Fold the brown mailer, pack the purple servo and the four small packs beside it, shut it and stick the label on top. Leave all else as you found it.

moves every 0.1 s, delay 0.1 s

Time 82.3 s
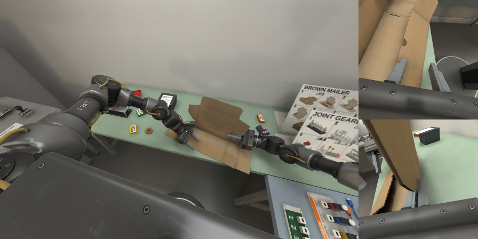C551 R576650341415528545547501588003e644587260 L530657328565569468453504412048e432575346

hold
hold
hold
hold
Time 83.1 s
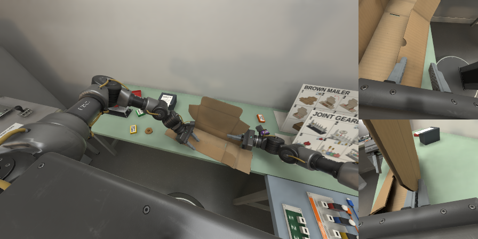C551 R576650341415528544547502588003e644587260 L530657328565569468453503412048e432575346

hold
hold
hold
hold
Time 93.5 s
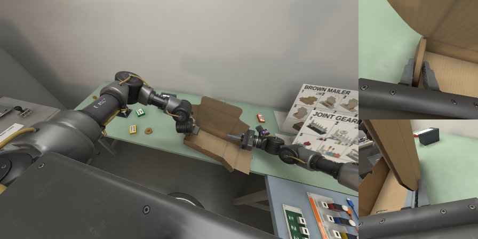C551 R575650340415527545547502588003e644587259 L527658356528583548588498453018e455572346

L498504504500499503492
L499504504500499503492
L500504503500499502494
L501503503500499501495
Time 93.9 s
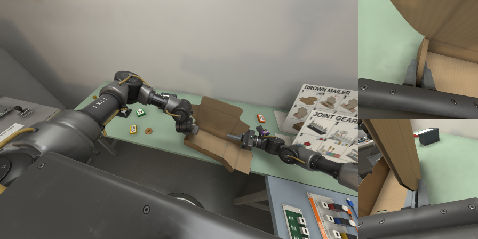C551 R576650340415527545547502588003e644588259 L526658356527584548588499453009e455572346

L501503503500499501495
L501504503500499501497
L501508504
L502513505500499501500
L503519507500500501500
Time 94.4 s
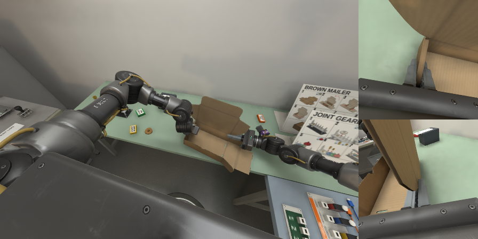C551 R576650340415527545547502588003e644588259 L526658357526584548588500452009e456571346

L503523508500500502508
L503526508501500502500
L504524509
L504524509
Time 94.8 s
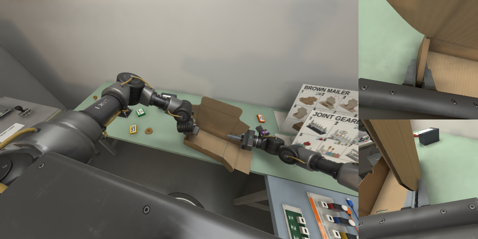C551 R576650341415527545547501588003e644588260 L526661358524585546587501451010e457573347

hold
R502504504499500500500 L502504504499500500500
hold
hold
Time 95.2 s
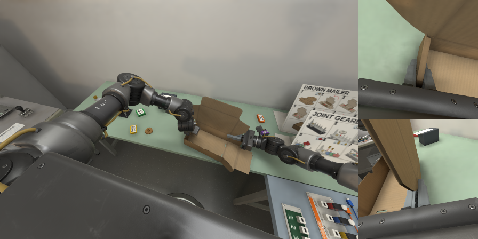C551 R576650341415527546548501588003e644588259 L526662357523587543587501451010e457573347

R499504501 L500503502
hold
hold
L501505505505500497500
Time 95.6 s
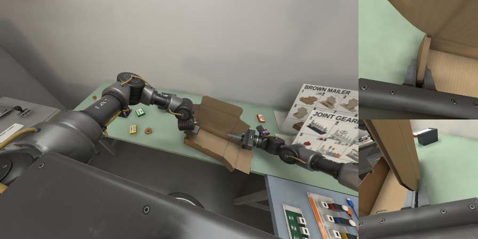C551 R576650341416527546548501588003e644587259 L526661357523588542587501451010e457573346

L501507508508499495500
L501507508509499495500
L501508507
R499504501
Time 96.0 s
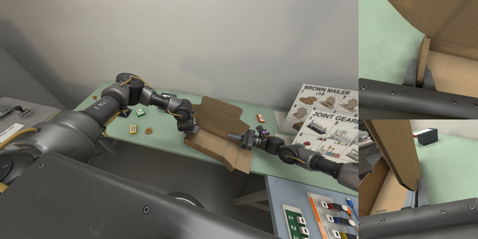C551 R576650341416527546548500588003e644588259 L527661358525586545587500451010e456573346

L501510506
hold
R499502501499499500540 L501510506505499497490
R499498501499499500540
R499497500499500500540
R499500499500500500540
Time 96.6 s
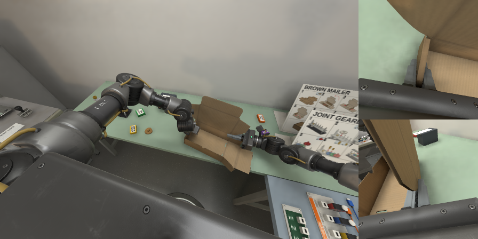C551 R576650341416527546548501588004e644587259 L527661358525586545587500451009e456573346

R507503496500501499532
R522498489
R533493484499501499500
R535494481498503498500
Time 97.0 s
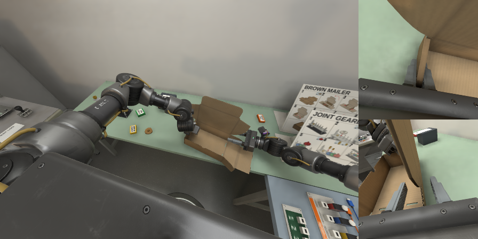C551 R579649338416528547549500587050e647586255 L527661358525586545587500451009e456573346

R527503483495506495510
R516514488492512491500
R507524491489516486500
R502530491486519484500
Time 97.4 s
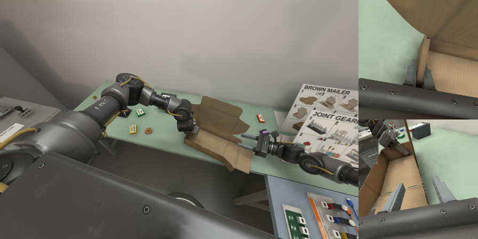C551 R590649331423537553557501582060e653580246 L527661358525586545587500451009e456573346

R498528494488517486500
R492520501493510492500
R486511499498498497500
R479505484499484499500e498495509
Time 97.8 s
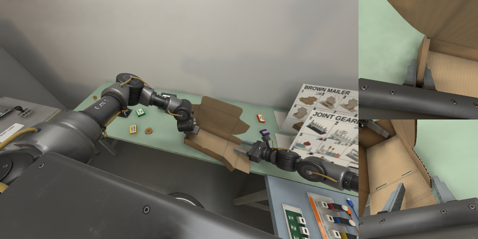C551 R589659328444557560574500568060e654579245 L527661358525586545587500451009e456573346

R474503475499477500500e498492511
R469501481500479500500e495495517
R464502496500485500500
R461501510499492500500
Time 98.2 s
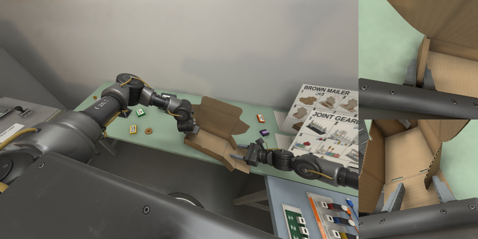C551 R579660321432557545555500583061e652578249 L527661358525586545587500451009e456574346

R475501511
R507501497
R534502482500500500525
R544501474
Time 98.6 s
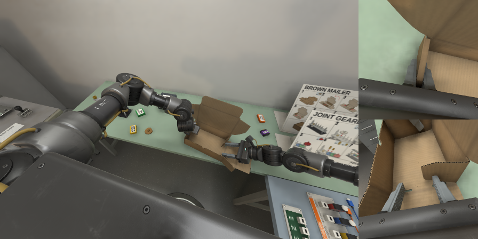C551 R571660321429558540549500587060e650579255 L527661358525586545587500451009e456573346

R535501470
R519501468
R504502468
R491502469
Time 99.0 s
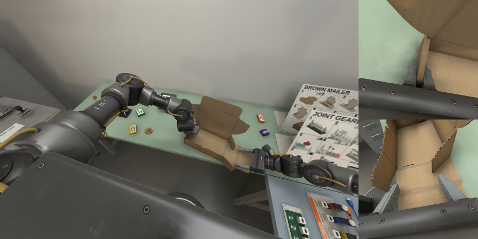C551 R584660309429558540549500587086e656575241 L527661358525586545587500451009e456573346

R482501479
R475501498e496505509
R480501516e493505520
R495501529e493502522
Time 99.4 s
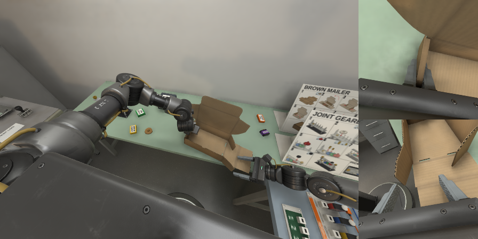C551 R578660300429558540549500587085e657576237 L526661359525586545587500451009e456574346

R508502533499500500490e494500519
R511501534e494499519
R504501532500500500475e492501521
R492501528
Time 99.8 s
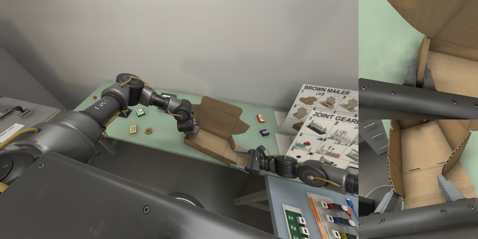C551 R578660312429558540549501587075e654577246 L526661359524586546588500452009e456574346

R480501524500500500497
R474501523
R472501523500501500503
R472502524
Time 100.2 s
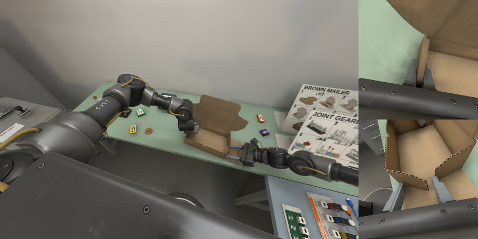C551 R572660320428558539548501588057e650579254 L526661360521586547590501457009e457574346

R472502524501502500521
R479503519
R481503513500502500521 L502510499
R491501506 L501510500
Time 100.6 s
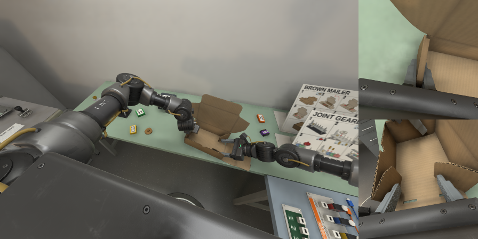C551 R562660326428558539548500588078e645581261 L527661359524586546588501452009e456573346

R496501502
R497501501
hold
hold
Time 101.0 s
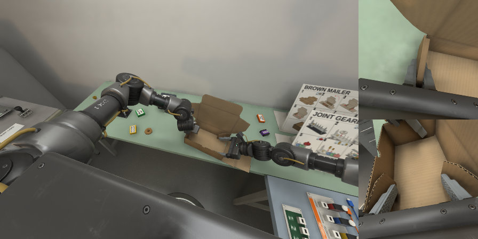C551 R560660328429557540549500587094e643582263 L527661359525586545587501451009e455573346

hold
hold
R499500501500500500490
R500500500500500500490
R510500494500500500490
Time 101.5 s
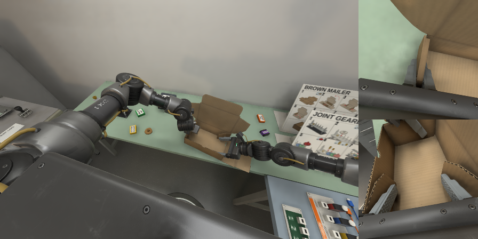C551 R560660328429557540549500587093e643582263 L527661359525586545587500451009e455573346

R531498483500500500490
R548496473499501500476e526483464
R553495469498503501500e527480458
R543494468497508503460
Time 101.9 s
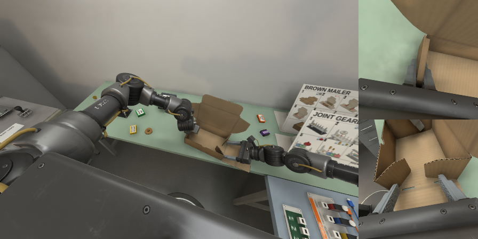C551 R573659320429558541550501587084e649579254 L527661359525586545587501451009e456573346

R531491467493517505460
R519490467490524507460
R511490467488529508460
R506494469488531510460
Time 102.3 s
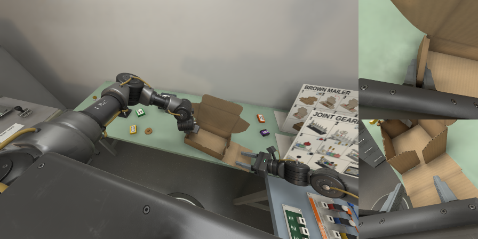C551 R585655306437557552570513570057e658574235 L527661359525586545587501451009e456573346

R502498473489533511460
R500502477490533513464
R497506481492533514500e495519485
R495510483493533514500
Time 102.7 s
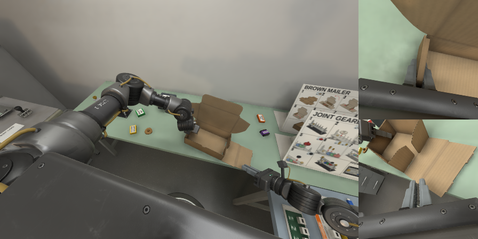C551 R585654295455558568589535529000e659577219 L527661359525586545587501451009e456573346

R494512485493533514500
R496514486493531513500
R499517492495527511500
R501517497496520508500
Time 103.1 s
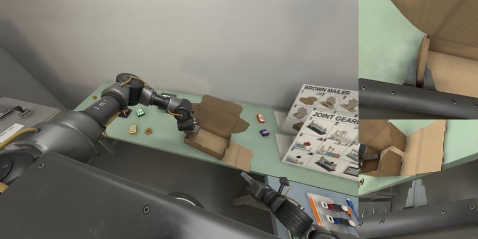C551 R584659289477559578584552485000e655589216 L527661359525586545587500451009e456573346

R501511500498511504500
hold
hold
hold
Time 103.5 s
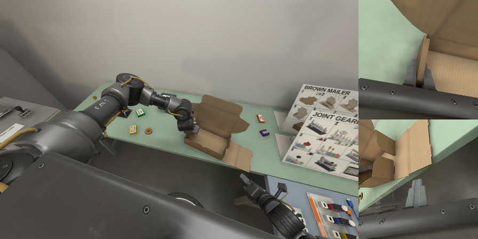C551 R584663288485560579578556472000e651598216 L527661359525586545587500451009e456573346

hold
R499501503
R499501504
hold
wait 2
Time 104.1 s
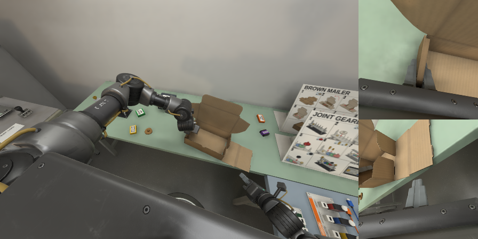C551 R584663289485559579578556472000e650598216 L527661359525586545587501451009e456573346

R501499503 L500510501503500493500
R502499506500499500500 L500510501501500488500
R503498508500498500500 L500510501499500486500
R504498509 L500509501499499486500
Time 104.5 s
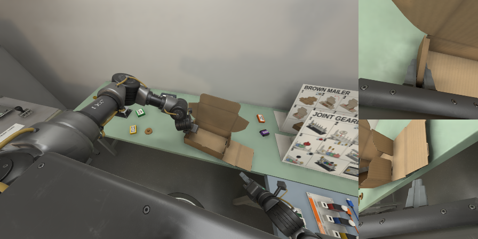C551 R584662290484559579578556473000e651597217 L526661359531585542587493451009e451574346

R507499513 L500509501501499490500
R510501518
R512501521e506488514
R511500520499500501500
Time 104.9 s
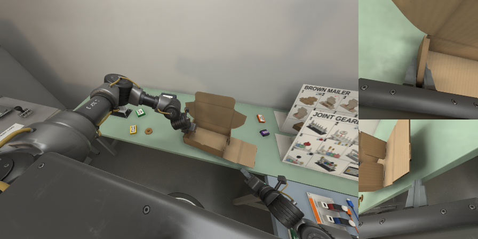C551 R587662294484559579579556474000e653594219 L526661359538584539586483452009e444574346

R508499515497500504500 L502510500507500501500
R505497509495500508500 L502510500509500505500
R503490508493499511500 L503510500511500508500
R502482511492498511500 L503510500511501507500
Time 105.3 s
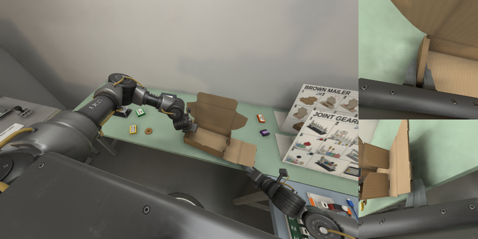C551 R590661300479561576574561472000e655588223 L526661359531585542588491452009e448574346

R500477517492497510500 L502510500509501504500
R499477521492497509500
R497476526493498507500
R497477529494499504525
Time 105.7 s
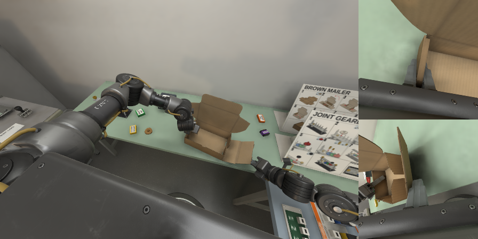C551 R590652307468565569566567467000e659577226 L527661359525586545588500452009e455574346

R498481531
R500487530499500501540
R497492528500500500540e496493524
R493493528500500500539
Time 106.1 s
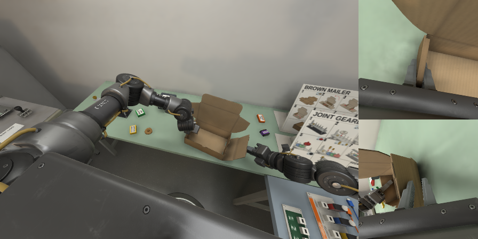C551 R590645318466567566565568465025e659571235 L527661359525586546588500452009e456574346

R485494528
R480496527500500500511
R477499523
R476502518499500499500
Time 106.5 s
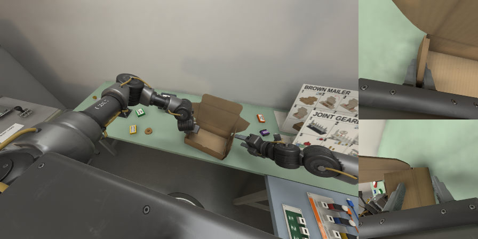C551 R584642329466567566565568466058e655570246 L527661359524586546588501452009e456574346

R476507514498500498500
R478512513498500497505
R482519510500501498500
R488524507500501498493e487516514
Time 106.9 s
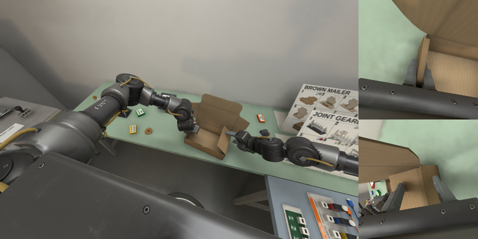C551 R576644334468568565567565464062e650572258 L527661359525586546588500452009e455574346

R494523503499501495500e488511514
R498519501497501491480
R498518501496502487500
R496517502494502484490
